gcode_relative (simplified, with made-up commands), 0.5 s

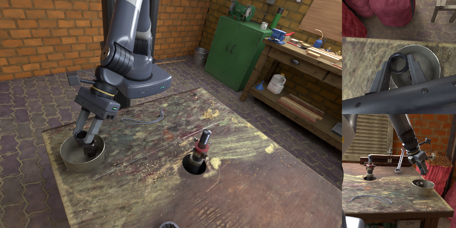R 432 -400 128, 20 -56 -80, -95 -33 -1, 34. Camera 822 -488 529, -54 57 -62, 62 77 16

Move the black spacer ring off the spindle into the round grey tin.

G91 G1 X-15.7 Y-22.8 Z-18.8 A-0.1 B-0.1 C-3.1 S0.0
